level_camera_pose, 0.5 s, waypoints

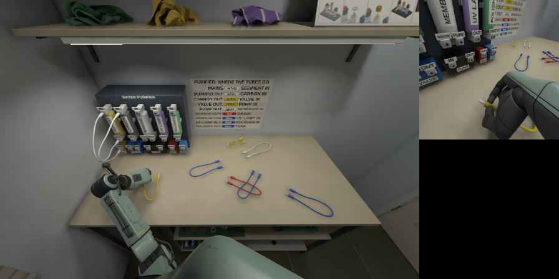R -384 710 444, -36 87 34, 83 13 55, 0, tips 21 43 128, 25 67 131, 8 54 75, -14 52 67. Base. Head -63 43. Camera 758, 0 68 73, 100 0 0
R404677361464587534583513555000t500500500i500500500m500500500r500500500 B500500500 E500500

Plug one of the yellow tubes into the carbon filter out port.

R389689366470588536576500565000t507525483i506475481 E501500
